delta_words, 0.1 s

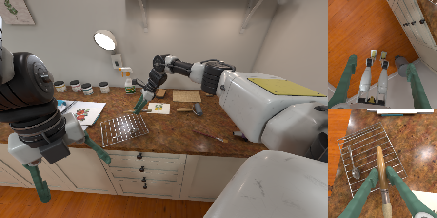R -165 498 645, -54 83 -10, -17 0 99, 20. L -211 332 170, 0 100 0, 75 0 66, 124. Camera 595, 0 60 80, 100 0 0

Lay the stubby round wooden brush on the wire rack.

R left 52 down 3 near 9 tipaway 1 ccw 2 close 5 L right 0 tipaway 0
